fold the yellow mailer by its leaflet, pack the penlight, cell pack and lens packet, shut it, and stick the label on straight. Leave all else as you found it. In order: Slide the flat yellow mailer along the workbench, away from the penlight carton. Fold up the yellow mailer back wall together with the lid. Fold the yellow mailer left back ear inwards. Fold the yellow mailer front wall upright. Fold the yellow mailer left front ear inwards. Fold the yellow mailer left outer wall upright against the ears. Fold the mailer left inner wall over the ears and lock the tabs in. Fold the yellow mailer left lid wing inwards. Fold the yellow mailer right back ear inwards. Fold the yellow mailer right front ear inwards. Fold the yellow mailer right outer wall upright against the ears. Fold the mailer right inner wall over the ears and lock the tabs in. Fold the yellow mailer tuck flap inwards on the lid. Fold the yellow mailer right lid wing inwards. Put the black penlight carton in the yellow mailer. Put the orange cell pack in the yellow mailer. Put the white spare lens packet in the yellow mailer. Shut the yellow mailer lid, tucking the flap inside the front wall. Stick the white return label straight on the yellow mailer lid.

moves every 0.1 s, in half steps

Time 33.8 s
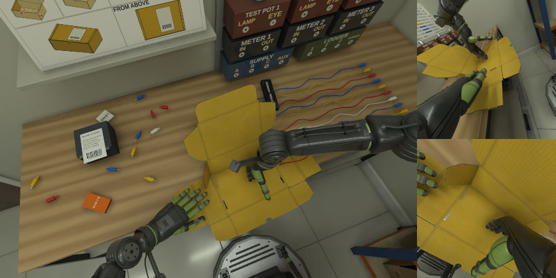C565 R537672287524576440471565570092t515493625i521599626m504601625r487601621l472600605e607600297 L476681262516598514428521434030t555396574i527357597m504346602r482355597l460376584e432607178

hold
Ri501516494m501514498 Le502508496
Le505518489
Ri501517494 Le506522488
Le506522488
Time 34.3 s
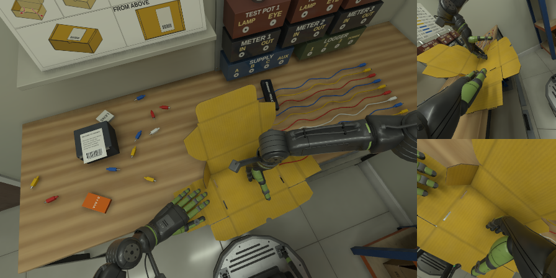C565 R537672287524576440471565570092t515493625i521599626m504601625r487601621l472600605e607600297 L476681262516598514428521434030t555396574i527357597m504346602r482355597l460376584e433610176

Le507524490
Rm501513498 Le509528489
Ri500517493 Le511530487
Le511528487
Ri500518493 Le512528489
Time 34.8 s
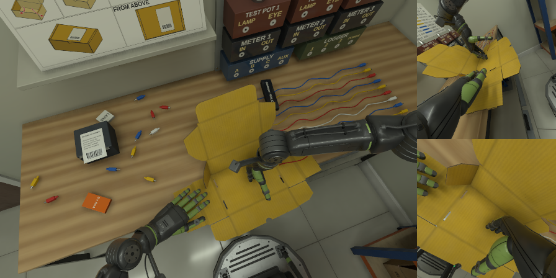C565 R537672287524576440471565570092t515493625i521599626m504602625r487601621l472600605e607600297 L476681262516598514428521434030t555396574i527357597m504346602r482355597l460376584e435617173

Ri501519492 Le514532488
Ri501520491m500512499 Le516536488
Ri501519491 Le519538489
Ri501519491 Le522542489
Ri501516492m501511500 Le527546490
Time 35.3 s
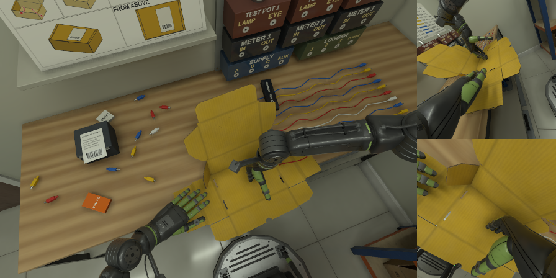C565 R537672287524576440470565570092t515493625i521599626m504602625r487601621l472600605e607600297 L476681262516598514427521434030t555396574i527357597m504346602r482355597l460376584e440627170

Ri501515492m501511500 L503500498500498500500e526540484
Ri501514492m501510499 L513502464502494499500e513502452
Rm500512499 L528504426502490496500e499462420
Ri500510497 L535502411505486497500e493434414
Ri500509498m500514499 L543504416505486497500e491424428
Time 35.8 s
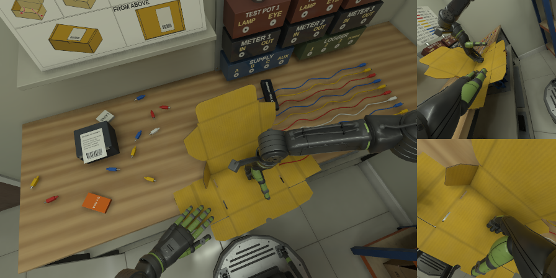C565 R536673287525576440471565571092t515493625i521601622m504599625r487601621l472600605e607600297 L482682247516597519434525429030t555396574i527357597m504346602r482355597l460376584e443624154

Ri500508499 L559508431500488497500e493440456
Ri500507500 L577512446499490498500e504476470
Ri500506501 L588514458499490498500e528524463
Rm500514498 L589512464499490498500e556560451
Ri500509499 L589512466500490500500e583576441
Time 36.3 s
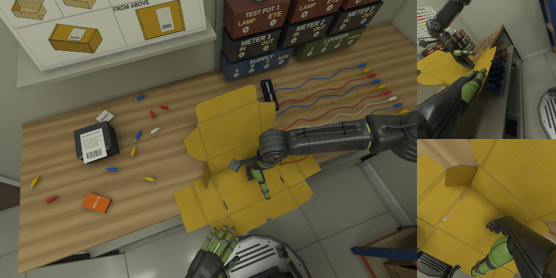C565 R536672287524577440470564571092t515493625i521600625m504600626r487601621l472600605e607600297 L502685234516597520441526423030t555396574i527357597m504346602r482355597l460376584e448623142

L590514468500488500500e604578436
L590514468500488500500e618568438
L587516470500490503500
L576524486498488501500
L561536506500486500500
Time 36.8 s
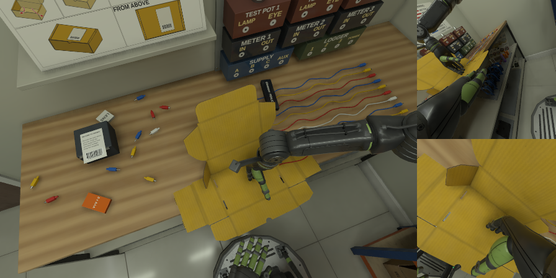C565 R536672287524577441470564571093t515493625i521601626m504602625r487601621l472600605e607600297 L527691226513597522452526416030t555396574i527357597m504346602r482355597l460376584e480640126

Ri501509496m500511499 L553544516500486500500
Ri501509496m500510499 L550544519500486500500
Ri501509496 L540536528500488500500
Ri500510495 L526524540502490499500
Ri500510494m499510499 L513512552502492499500
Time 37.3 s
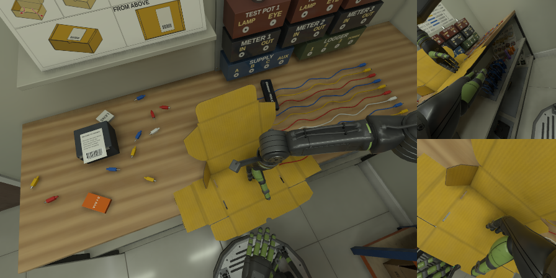C565 R536672287524577441470564571093t515493625i521600626m505601625r487601621l472600605e607600297 L537701234510596525462527411030t555396574i527357597m504346602r482355597l460376584e504650128

Ri500511494 L505504555502494499500
Ri501512493m499509499 L501482539502496499500
L499458513l500501500
Ri500509497 L499446506
Ri500507499 L495444511
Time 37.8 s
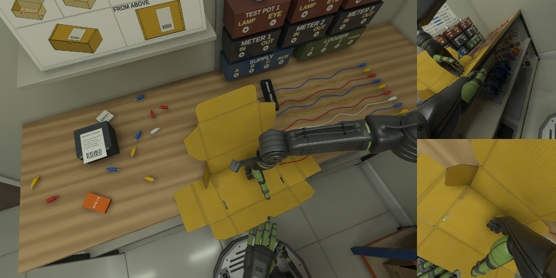C565 R536673287524577441470564571094t515493625i521602622m504601625r487601621l472600605e607600297 L537693240510596525464527411030t555396574i527357597m504346602r483358601l461379588e509654133

L491444521
Ri500505500 L486450529
Rm499509500 L485458538r499497496e477526543
Ri500506500 L481466545l498496494e468530552
L477480551r498495494l498496493
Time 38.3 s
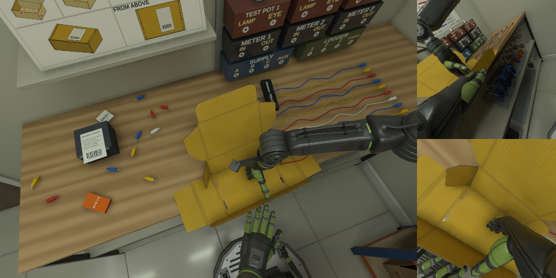C565 R536672287524577441470564571093t515493625i521602624m504601626r487601621l472600605e607600297 L533683249510596525464527411030t555396574i527357597m504346602r484359601l461380589e506660143

L477492553l498496493
L479504549l498496493
Rm499508499 L480514541r495494493l499497496
L483518534r495495494l500498497
Ri501506499 L484520529r495497496
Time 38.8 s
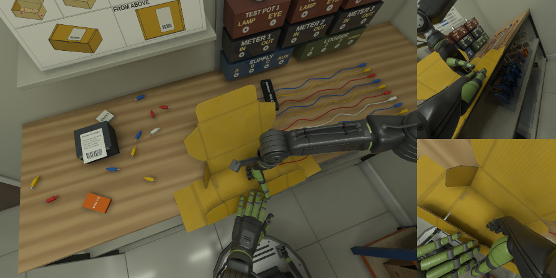C565 R536672287523577441470564571093t515493625i521601625m504601626r487601621l472600605e608600297 L529684260510596526464528411030t555396574i527357597m504346602r484352594l460378587e502665155

L487512509r495499498
Rm499508499 L487500485r495500500
Rm499508499 L486494470r495500500l500501500
Rm499508499 L489492466r496501501
L490490468r497502502
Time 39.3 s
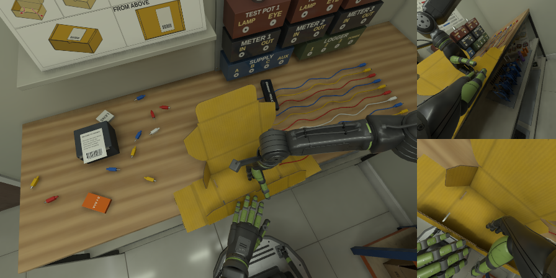C565 R536672287523577441470564571092t515493625i521600626m504601626r487601621l472600605e607600297 L526683254510596527464528411030t555396574i527357597m504346602r481351592l461381590e498663150

Ri501507497 L489490471r498502503l499497496
R510524490500500497500i501507497m499507499 L492494479r498503504l499496495
R512526486511498502500i501507496 L499498491r499504505
R513528484515496504500 L500500497r499505506
R514528485517498503500i502508495 L503502498r499505506
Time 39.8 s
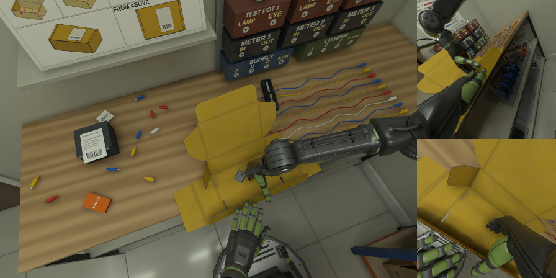C565 R537674286520585452466552578093t515493625i521601624m504600625r487601621l472600605e610599298 L525681250510596527464529411030t555396574i527357597m504346602r481352594l461380588e497660145

R513528484517498503500 L502502499r500506506
R512526486515498504500 L502504496r500506506
R512524489507498503500i500505499 L500508483r500506506
Ri500502501 L500514468r500505506e503478463
Ri499499502 L499518461r499507508e505472455
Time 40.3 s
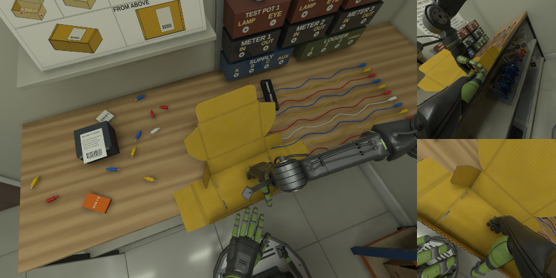C565 R538676285516592464462539584096t515492624i522606623m504601624r487601621l472600605e612599298 L525683244510596527464529411030t555396574i527357597m504346602r481356598l461379588e497657140

Rm499507501 L501518460r500504505
Ri499497502 L499510474r501499499
Rt500502500i499496502m499506501 Lr501497497
Ri499495502
Ri499495501
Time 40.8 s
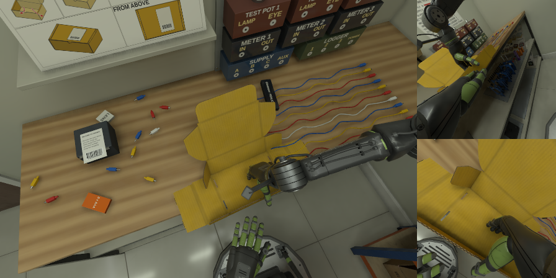C565 R538676285515592465462539584094t515493624i522604625m504600625r487601621l472600605e612599298 L525684240510596526464528411030t555396574i527357597m504346602r482356598l461379588e497652133

Rt499501500i499494501 L498500501
R507516495i499494501 L465504493500508500500
R507512495i499493501 L425510480500518500500
Ri499496501 L401514474502524499500e329408501
Ri500501500 L399512476500524497500e345392509
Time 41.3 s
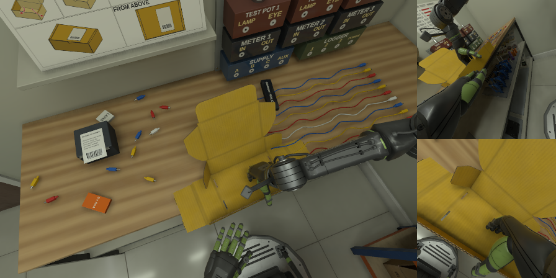C565 R538675285516592464462540584091t515493624i521598626m504601625r487601621l472600605e612599298 L509687235514596525452529417030t555396574i527357597m504346602r482356598l461379588e472641132

R505512497m500506501 L411508485502520499500e374394526
Ri500502500 L428506495500516500500e394402541
Ri500501500 L438508502500514500500e425428543
L451506517500510500500e470480526
L469502529501508502500
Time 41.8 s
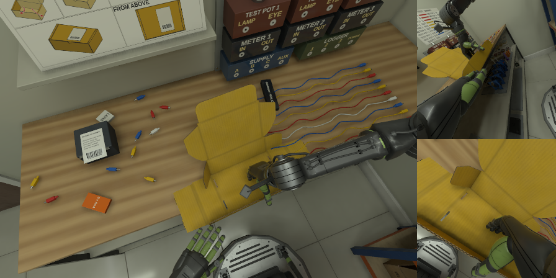C565 R537675285517592464462540584092t515493624i521600626m504600626r487601621l472600605e612599298 L491688236518595524441530425030t555396574i527357597m504346602r482356598l461379588e448620141

L481498528502506503500
Rt501501501 L485496523502504503500
R507514495 L487498524502502503500
Rm500506500 L488498525502502503500
L490498527502504503500
